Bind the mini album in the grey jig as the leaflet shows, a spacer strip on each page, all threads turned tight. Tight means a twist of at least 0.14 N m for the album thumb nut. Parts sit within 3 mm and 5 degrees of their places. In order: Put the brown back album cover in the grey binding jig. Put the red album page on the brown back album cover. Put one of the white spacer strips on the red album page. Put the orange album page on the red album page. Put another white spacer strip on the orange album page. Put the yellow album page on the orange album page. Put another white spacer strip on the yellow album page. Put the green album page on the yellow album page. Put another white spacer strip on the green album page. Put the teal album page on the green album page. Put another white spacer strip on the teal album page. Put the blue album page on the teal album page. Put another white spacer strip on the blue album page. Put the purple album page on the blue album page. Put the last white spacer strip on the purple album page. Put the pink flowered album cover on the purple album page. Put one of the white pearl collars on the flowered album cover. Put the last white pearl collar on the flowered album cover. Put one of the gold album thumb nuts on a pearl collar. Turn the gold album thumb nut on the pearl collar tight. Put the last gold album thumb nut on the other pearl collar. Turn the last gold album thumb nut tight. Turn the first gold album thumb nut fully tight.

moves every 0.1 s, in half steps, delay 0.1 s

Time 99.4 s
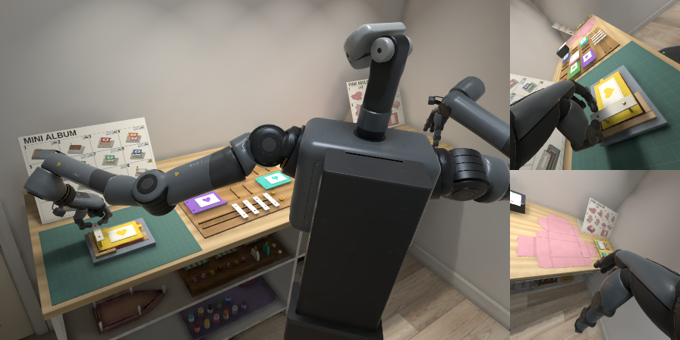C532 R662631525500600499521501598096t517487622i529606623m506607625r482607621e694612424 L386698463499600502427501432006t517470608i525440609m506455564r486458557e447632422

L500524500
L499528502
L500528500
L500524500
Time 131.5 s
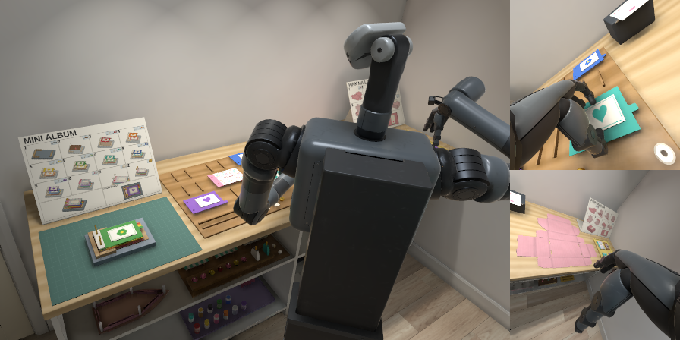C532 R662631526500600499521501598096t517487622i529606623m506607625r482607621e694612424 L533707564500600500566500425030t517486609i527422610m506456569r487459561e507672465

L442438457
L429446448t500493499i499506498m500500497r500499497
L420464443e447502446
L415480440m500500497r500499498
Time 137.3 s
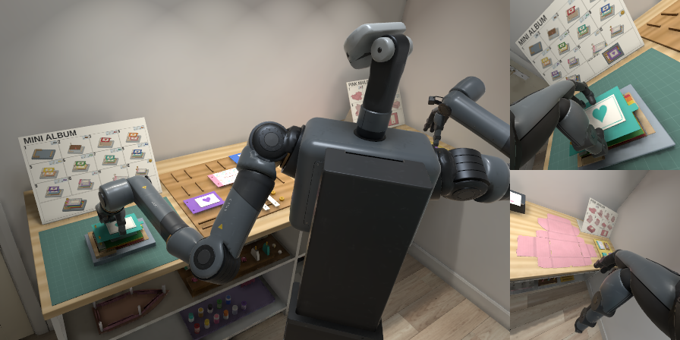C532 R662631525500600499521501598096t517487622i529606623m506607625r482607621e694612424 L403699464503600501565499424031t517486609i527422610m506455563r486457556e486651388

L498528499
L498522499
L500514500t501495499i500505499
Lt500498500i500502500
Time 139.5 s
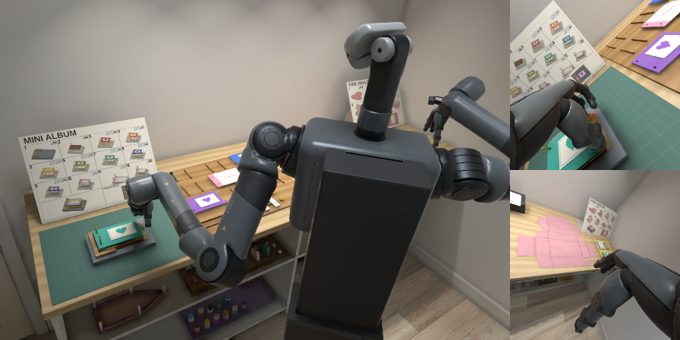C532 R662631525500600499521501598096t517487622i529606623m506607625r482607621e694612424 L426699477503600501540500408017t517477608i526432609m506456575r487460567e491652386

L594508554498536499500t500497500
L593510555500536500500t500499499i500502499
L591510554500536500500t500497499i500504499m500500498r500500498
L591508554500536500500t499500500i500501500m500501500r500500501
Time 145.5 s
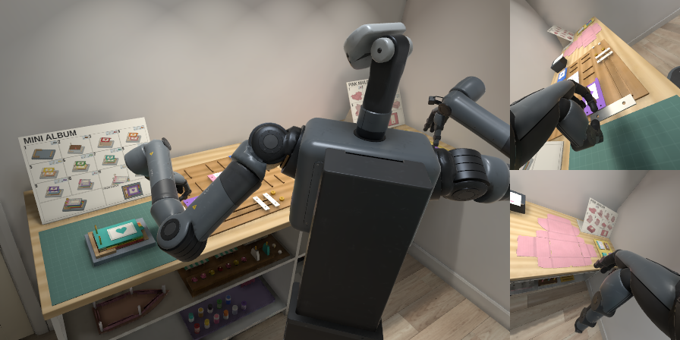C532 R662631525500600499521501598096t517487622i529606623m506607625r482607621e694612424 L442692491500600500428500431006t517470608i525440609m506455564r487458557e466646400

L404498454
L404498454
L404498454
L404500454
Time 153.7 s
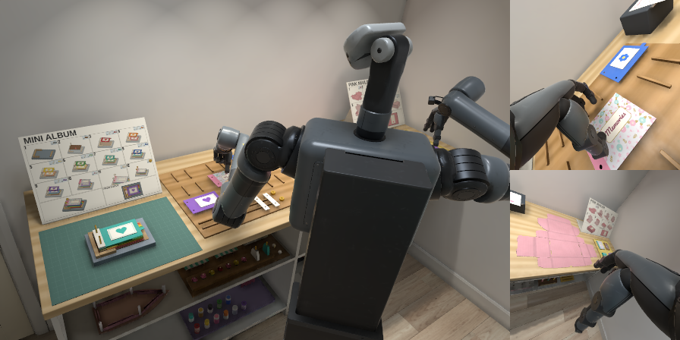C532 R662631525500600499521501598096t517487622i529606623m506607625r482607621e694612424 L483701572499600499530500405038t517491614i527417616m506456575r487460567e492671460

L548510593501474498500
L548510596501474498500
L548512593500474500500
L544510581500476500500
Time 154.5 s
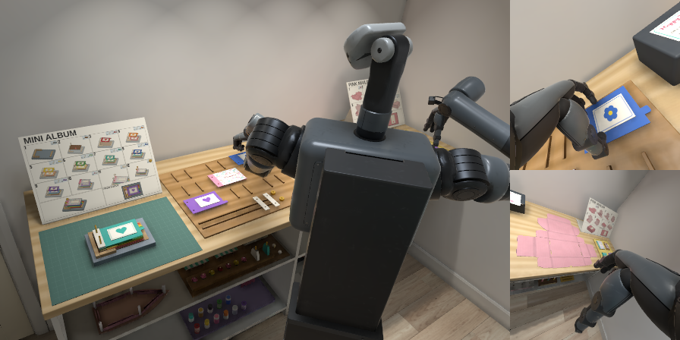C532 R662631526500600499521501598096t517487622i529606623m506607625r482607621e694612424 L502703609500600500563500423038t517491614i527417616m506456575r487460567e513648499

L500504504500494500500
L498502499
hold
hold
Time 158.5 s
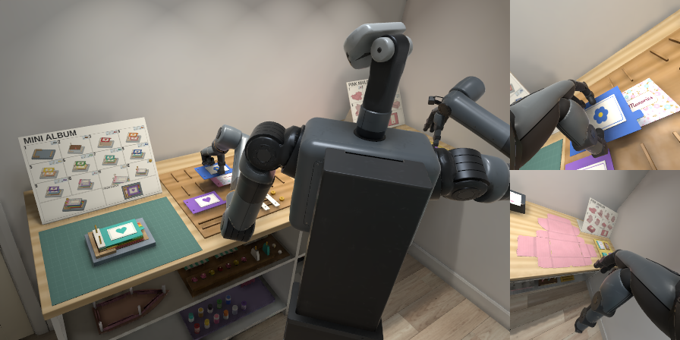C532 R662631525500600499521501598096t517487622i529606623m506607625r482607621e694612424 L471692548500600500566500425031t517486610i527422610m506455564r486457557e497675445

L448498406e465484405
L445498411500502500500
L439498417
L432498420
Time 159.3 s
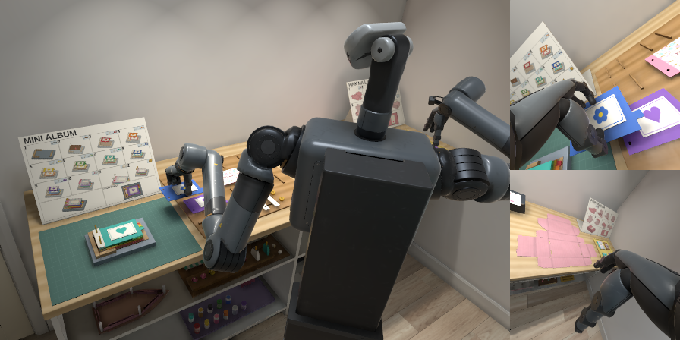C532 R662631525500600499521501598096t517487622i529606623m506607625r482607621e694612424 L442692508500600500565500424031t517486610i527422610m506455564r486457557e489666407

L423498426e484468450
L423498426
L423498426499500502500
L423498426e495478474
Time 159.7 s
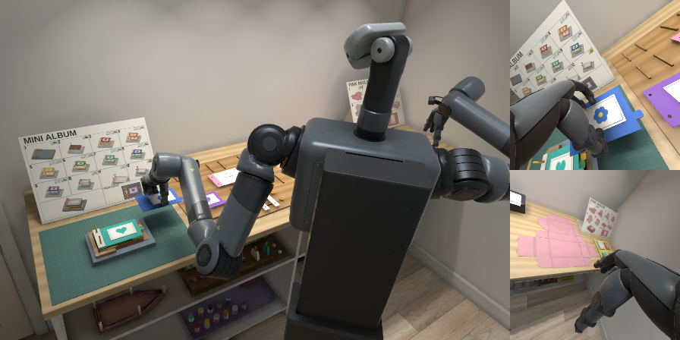C532 R662631525500600499521501598096t517487622i529606623m506607625r482607621e694612424 L427692494500600500565500424031t517486610i527422610m506455564r486457557e487661399

L422498428e494482480
L422498428500502500500
L430498435
L441498444
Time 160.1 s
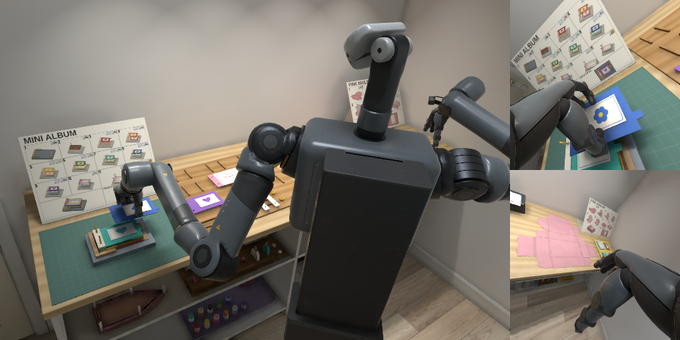C532 R662631525500600499521501598096t517487622i529606623m506607625r482607621e694612424 L410692478500600500565500424031t517486610i527422610m506455564r486457557e485656393

L455498455
L469498471
L480500483
hold
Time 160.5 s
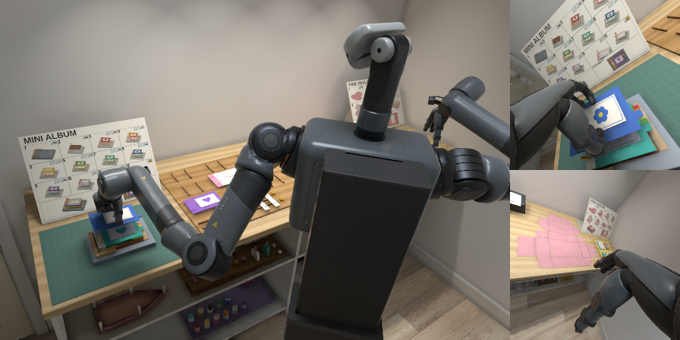C532 R661631525500600499521501598096t517487622i529606623m506607625r482607621e694612424 L399692467500600500565500424031t517486610i527422610m506455564r486457557e482652391

hold
hold
L508502495501500498500
L515506491502500497500
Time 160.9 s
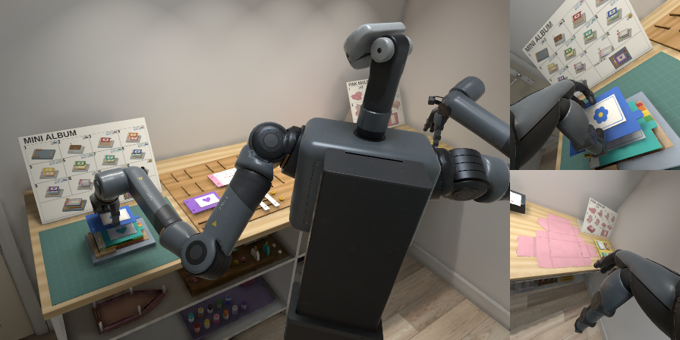C532 R662631525500600499521501598096t517487622i529606623m506607625r482607621e694612424 L398692467500600500565500424031t517486610i527422610m506455564r486457557e481651390

L520510487502500497500
L523512486502502497500
L516510489
L508508495499500497500
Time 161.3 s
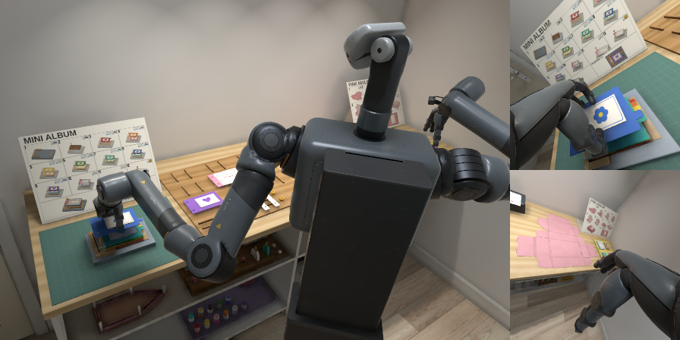C532 R662631525500600499521501598096t517487622i529606623m506607625r482607621e694612424 L402694464502600501565499424031t517486610i527422610m506455564r486457557e485652388

L499506497
L496504500
L498502499
L501502498
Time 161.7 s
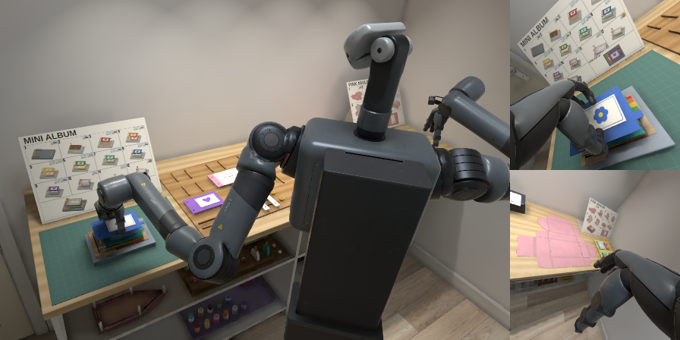C532 R661631525500600499521501598096t517487622i529606623m506607625r482607621e694612424 L403696463504600501565498424031t517486610i527422610m506455564r486457557e486652388

L503502499
hold
hold
L499502502
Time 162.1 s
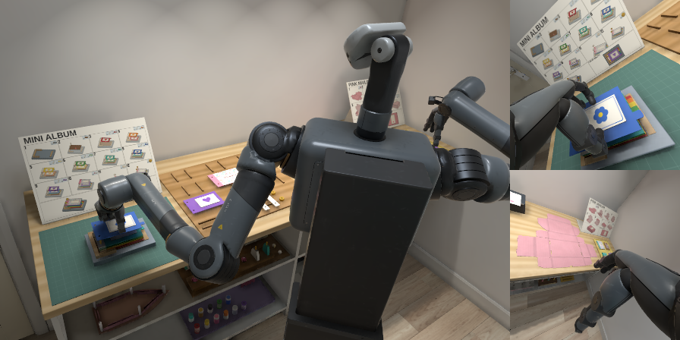C532 R662631525500600499521501598096t517487622i529606623m506607625r482607621e694612424 L403696463504600501564498424031t517486610i527422610m506455564r486457557e486652388

L499506502
L500508500
hold
hold
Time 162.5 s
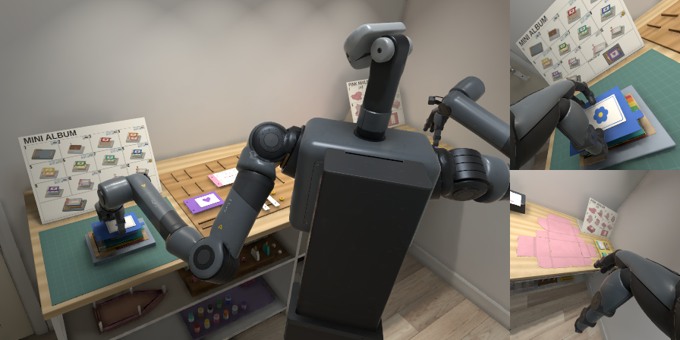C532 R662631525500600499521501598096t517487622i529606623m506607625r482607621e694612424 L403697463504600501564498424031t517486610i527422610m506455564r486457557e486652388

hold
L500508500
L498516499
L498522499
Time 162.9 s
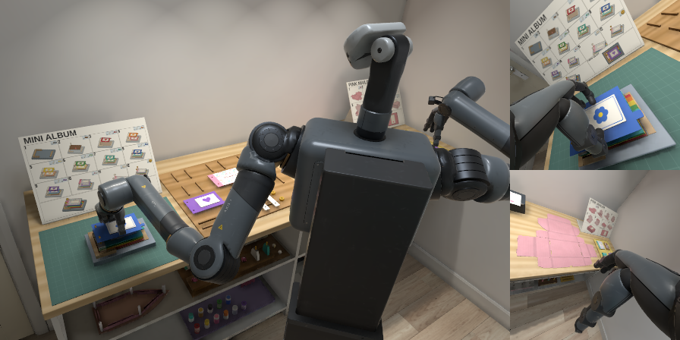C532 R662631525500600499521501598096t517487622i529606623m506607625r482607621e694612424 L403699463504600501565498424031t517486610i527422610m506455564r486457557e486652388

L500522500
L500518500
L500512500t501495499i500505499m500500499
Lt500498500i500502500m500500499
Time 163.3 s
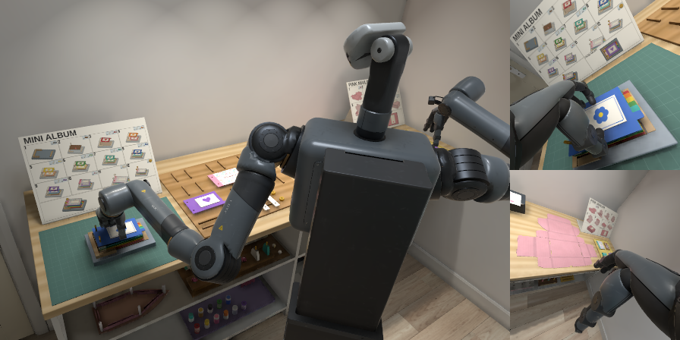C532 R662631525500600499521501598096t517487622i529606623m506607625r482607621e694612424 L403703463504600501564498424031t518486610i527422610m506455564r486457557e487653389

Lt500501501i500499501m500500501
Lt500502502i500498502m500500501
Lt500502502i500498503
Lt500502502
Lt500501502
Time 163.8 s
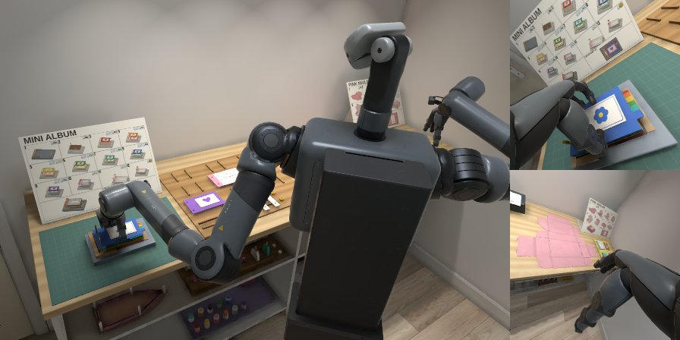C532 R662631525500600499521501598096t517487622i529606623m506607625r482607621e694612424 L403703463504600501564498424033t517487611i527421612m506455565r486457557e487654390

Li500499501
Lt500501501
hold
Li500499500
hold
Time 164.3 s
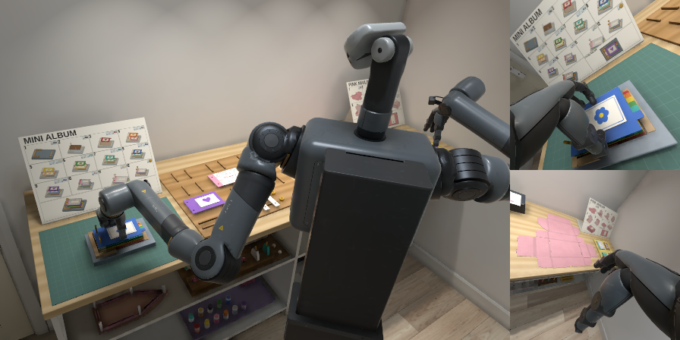C532 R662631525500600499521501598096t517487622i529606623m506607625r482607621e694612424 L403703463504600501564498424034t517488613i527420613m506455565r486457557e487654389

hold
L508490503t500502501
L518478509500502500500t500499497i500502497m500501510r500503510
L536474522502512501500t500492495i499508496
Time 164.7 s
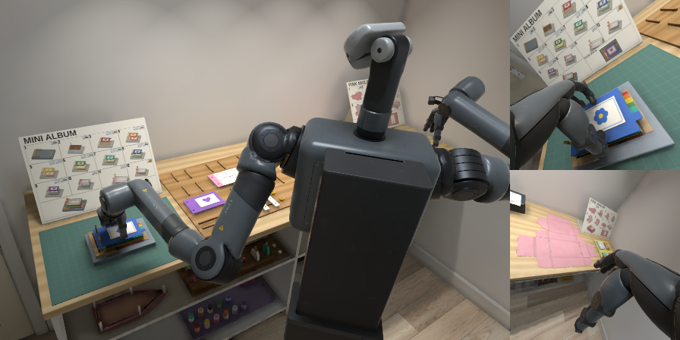C532 R661631525500600499521501598096t517487622i529606623m506607625r482607621e694612424 L405701464504600501564498423034t517488613i527420612m506455567r487458559e487653389

L559478534500522500500t500489495i499511497m500501508
L580490545499528502500t500490497i499510498
L589502553499532502500t500496499i500505500
L593508555500534500500i500504500
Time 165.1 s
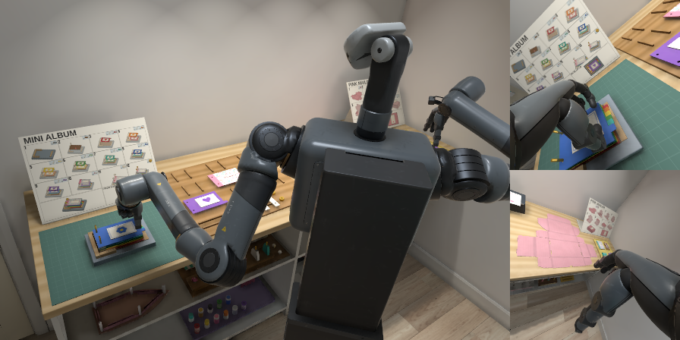C532 R662631525500600499521501598096t517487622i529606623m506607625r482607621e694612424 L418698472502600500551499414018t517478608i526431609m506456575r487460567e490653387

L593508555501532498500
L593508555501532498500t500498500
L594510554500534500500t500496500
L594510554500534500500t500499499i500502499
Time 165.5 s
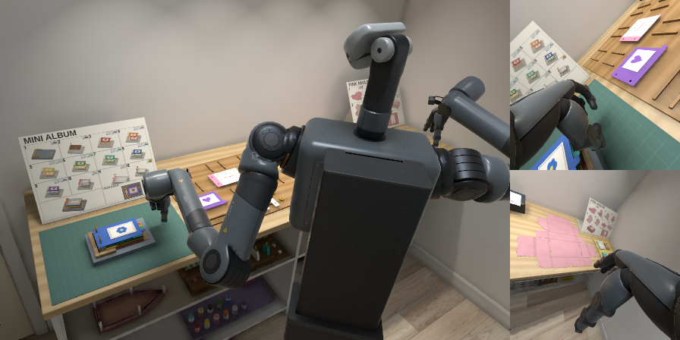C532 R662631525500600499521501598096t517487622i529606623m506607625r482607621e694612424 L438699485502600500528499404015t518476608i526434609m506456575r487460567e492654387

L594508557500532500500t500498499i500504499m500500498r500499498e484502511
L593508555498532499500t500501500i500501500m500500501r500499500e468494510
L591508554498532499500t500498500i500501500m500500499r500500499e469502519
L591508554501532498500i500497501m500500501r500500501
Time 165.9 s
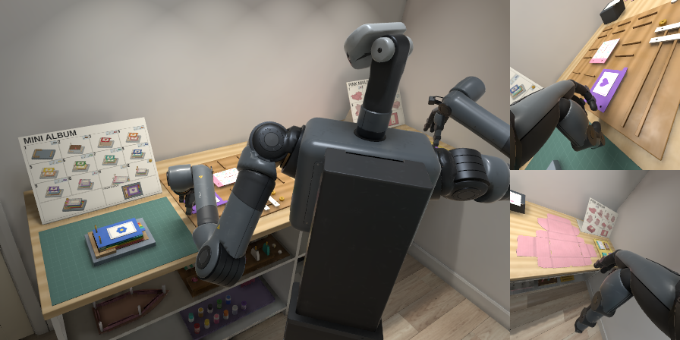C532 R662631525500600499521501598096t517487622i529606623m506607625r482607621e694612424 L459701497501600499503499400012t518475607i525436608m506457574r487459566e489654389

L593508555501532498500t500499500
L594508554500534500500r500500501
L593508555502534501500
L591508554501532498500
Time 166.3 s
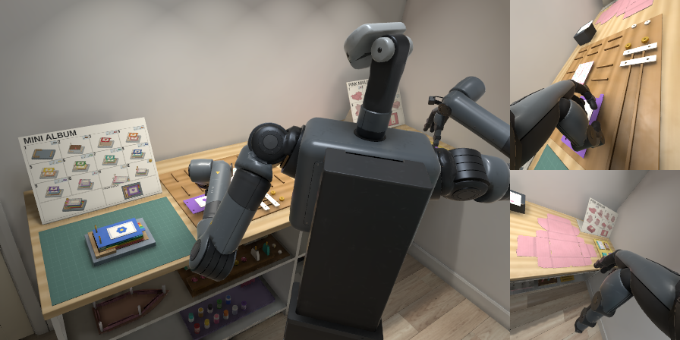C532 R662631525500600499521501598096t517487622i529606623m506607625r482607621e694612424 L480702509501600499477499403012t518473607i526434609m506456575r487460567e484658397

L594508554501532498500
L593508555500532500500
L593508555500532500500e493528576
L583506549501532498500e496522571
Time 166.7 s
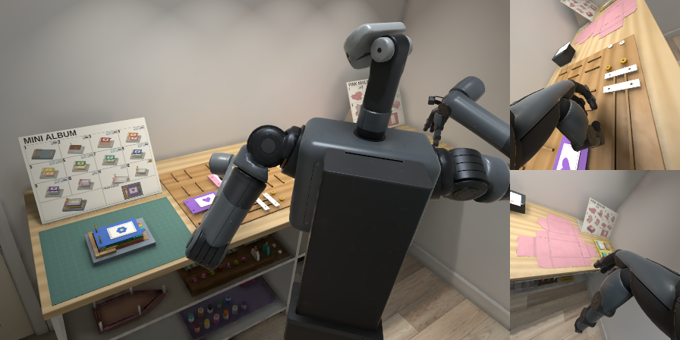C532 R661631525500600499521501598096t517487622i529606623m506607625r482607621e694612424 L500704521500600499454499411012t518473607i526434609m506456575r487460567e480663410

L569504541501532498500e491514563
L549504528501532498500e485506554
L533502518501530498500e485500543
L517500511501520498500
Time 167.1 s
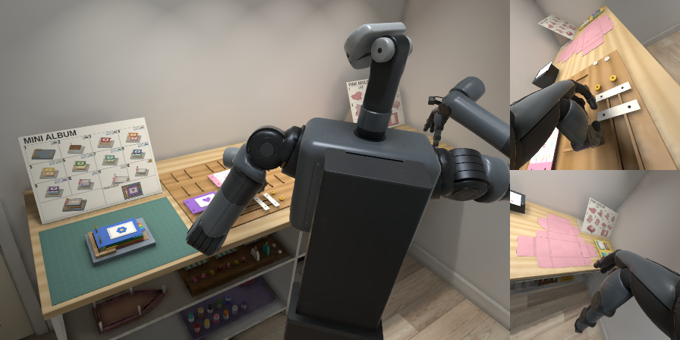C532 R662631526500600499521501598096t517487622i529606623m506607625r482607621e694612424 L514705529500600499434499425012t518473607i526434609m506456575r487460567e477667425

hold
hold
hold
L501508498500502500500
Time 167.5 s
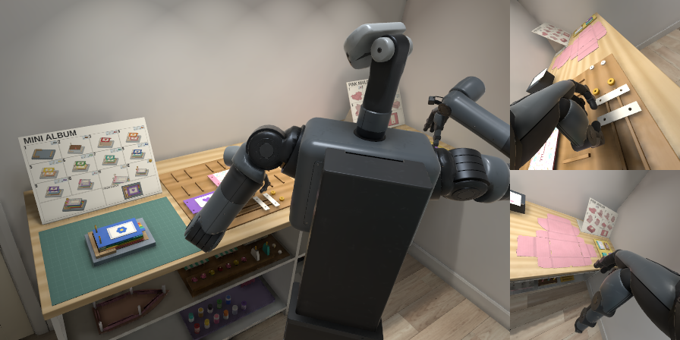C532 R662631525500600499521501598096t517487622i529606623m506607625r482607621e694612424 L515705530500600500430500429012t518473607i526434609m506456575r487460567e476666428

L501516498
L501522498500502500500
L501526498500504500500
L501522498
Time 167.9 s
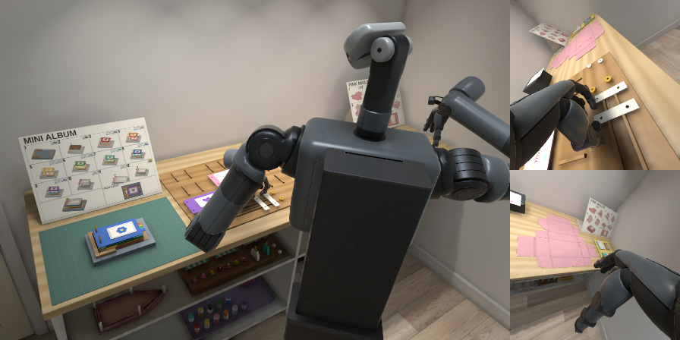C532 R662631525500600499521501598096t517487622i529606623m506607625r482607621e694612424 L515710530500600500428500430012t518473607i526434609m506456575r487460567e476666428

L500512500
hold
hold
Lt500498501i500503500
Lt500495501i500505500
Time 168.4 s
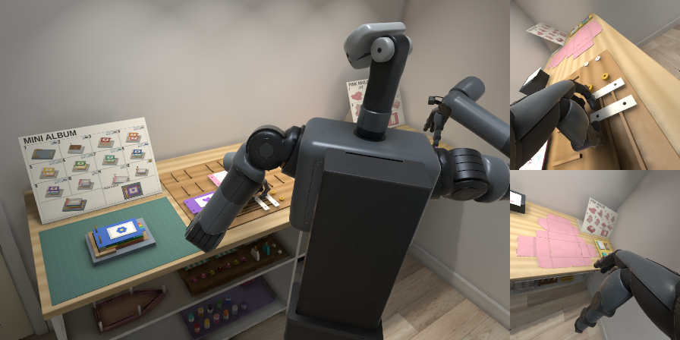C532 R662631525500600499521501598096t517487622i529606623m506607625r482607621e694612424 L515711530500600500428500431012t518473607i526434609m506456575r487460567e476666428

Lt500496500i500505500
Lt500497500i500505500
Li500505500
Lt500502499i500501499
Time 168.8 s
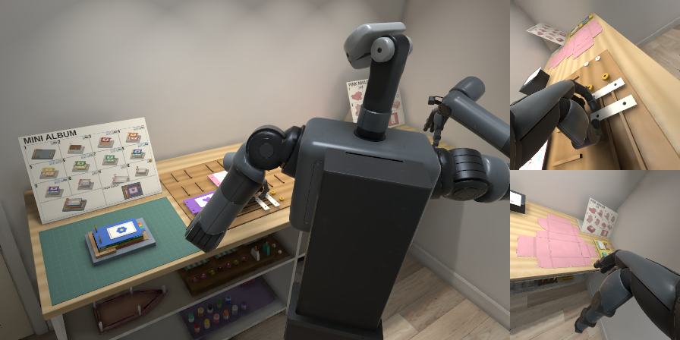C532 R662631525500600499521501598096t517487622i529606623m506607625r482607621e694612424 L515711530500600500428500431005t518470608i525439610m506456575r487460567e476666428

Lt500499498i500503498m500500499r500500499
Lt501496497i500504497m500500497r500500497
Lt501495498
Lt501494498i500506497m500500497r500500497
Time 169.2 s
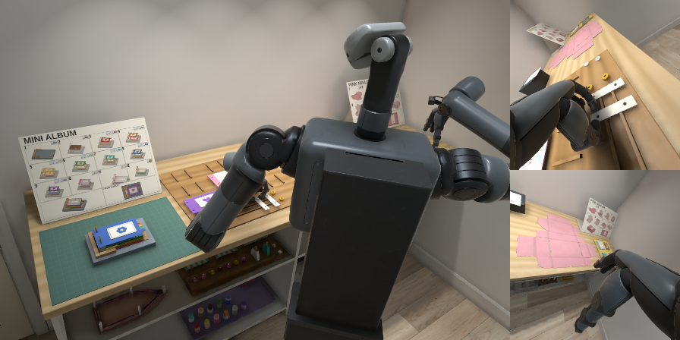C532 R662631525500600499521501598096t517487622i529606623m506607625r482607621e694612424 L515711530500600500428500431006t517471607i525440609m506456573r487460565e476666428

Lt501493498m500500497r500500497
Lm500500497r500500497
Lm500500497r500500497
L498498499
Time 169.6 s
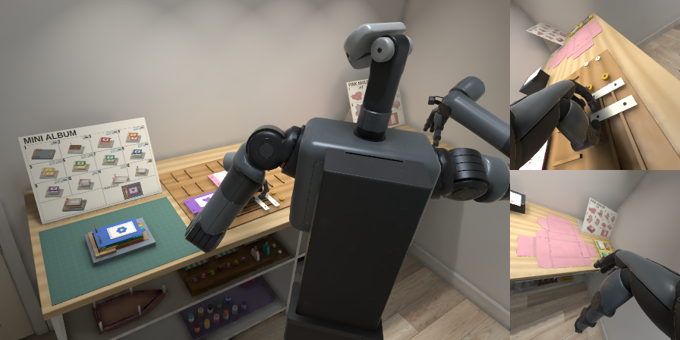C532 R662631525500600499521501598096t517487622i529606623m506607625r482607621e694612424 L515711530500600500428500431006t517470608i525440609m506456569r487460561e476666428

L497488498m500500497r500499497
L493476496
L481462488m500500497r500499498
L465450481
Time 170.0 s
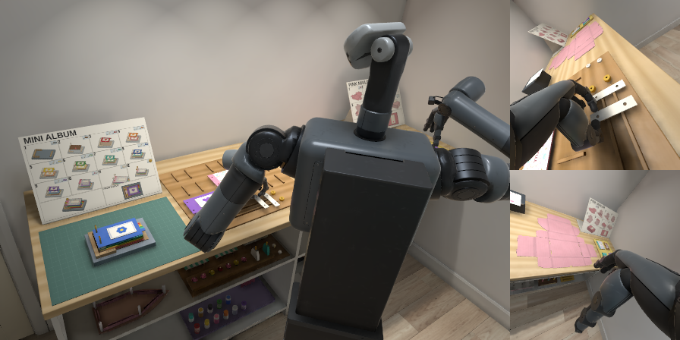C532 R662631526500600499521501598096t517487622i529606623m506607625r482607621e694612424 L513706528500600500428500431006t517470608i525440609m506456566r487459558e475665427

L449438473m500499498r500499499
L434436466
L421450460500502500500
L413468455e485472448
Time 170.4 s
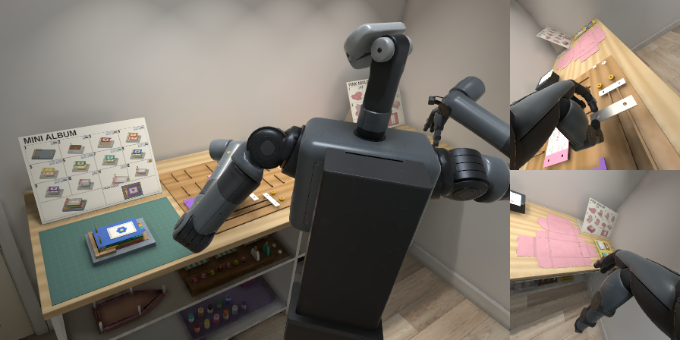C532 R662631525500600499521501598096t517487622i529606623m506607625r482607621e694612424 L501695523500600500428500431006t517470608i525440609m506455564r486458557e470661422

L406482451e493474446
L406492451
L405498452
L403500451
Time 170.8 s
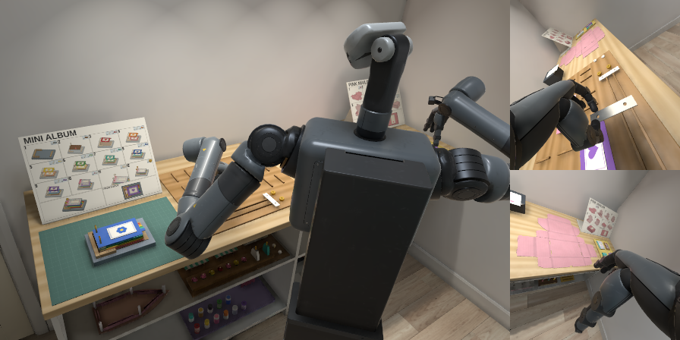C532 R662631525500600499521501598096t517487622i529606623m506607625r482607621e694612424 L481691512501600500428501431006t517470608i525440609m506455564r486458557e468655410

L405500452
L405498452499502502500
L405498452
L405500452500500500500
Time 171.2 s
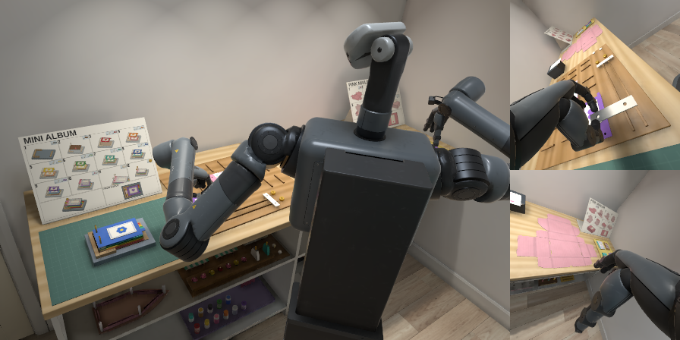C532 R662631525500600499521501598096t517487622i529606623m506607625r482607621e694612424 L460691501500600500427500431006t517470608i525440609m506455564r486458557e467650403

L405500452
L406498451
L405498452
L405498452
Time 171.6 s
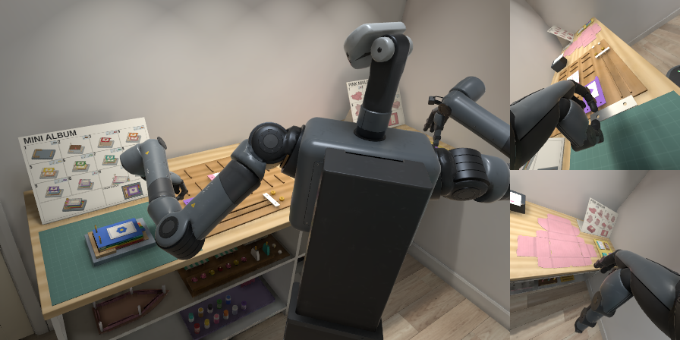C532 R662631525500600499521501598096t517487622i529606623m506607625r482607621e694612424 L436692488501600500427500431006t517470608i525440609m506455564r486458557e464645401

L403498451
L405500452
L404500454501502503500
L405498455
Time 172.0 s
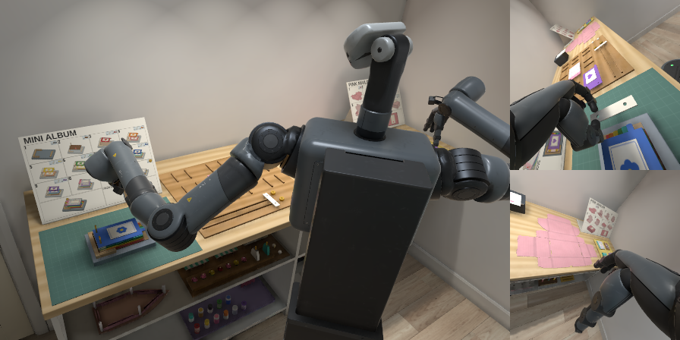C532 R662631525500600499521501598096t517487622i529606623m506607625r482607621e694612424 L418692479501600500427500431006t517470608i525440609m506455564r486458557e461642403

L405498452500500500500
L408500455
L418500461
L433500468
